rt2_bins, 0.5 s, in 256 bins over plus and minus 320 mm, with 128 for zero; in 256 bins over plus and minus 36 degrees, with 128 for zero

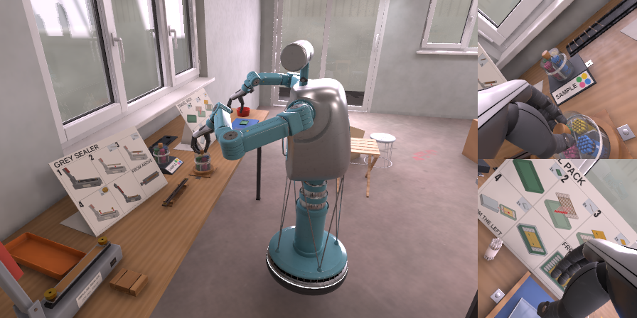R 511 -322 163, 0 0 -100, 100 8 0, 40, tips 15 19 124, 21 74 125, 5 74 125. L 543 190 115, -2 1 -100, -97 -25 2, 14, tips 16 -32 124, 21 -61 125, 3 -61 125. Base. Camera 8 1497 741, 23 -87 -43, -97 -26 -1

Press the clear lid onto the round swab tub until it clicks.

0 128 128 128 128 128 128 149 128 128 128 128 128 128 128 128 128 128 128 125 128 128 128 255 128 128 128 128 128 128 128 128 128 128 128 128
